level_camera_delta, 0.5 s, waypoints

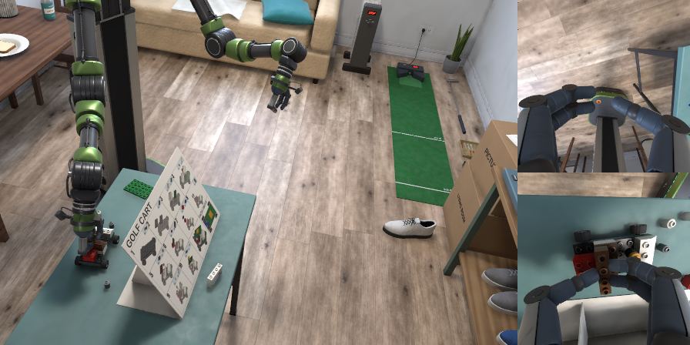R -386 1073 886, 2 99 11, 10 -11 99, 9, tips 0 -13 128, 12 13 130, -12 13 130. L 166 935 1486, 0 100 0, -52 0 -85, 20, tips 0 19 129, 12 -18 131, -12 -18 131. Base. Camera 1142, 7 64 76, 99 -10 0

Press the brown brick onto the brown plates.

R500500500500500500491t500516491i500484490m500484489 L500500499500500500501t500500500i500500500m500500500 B500500500
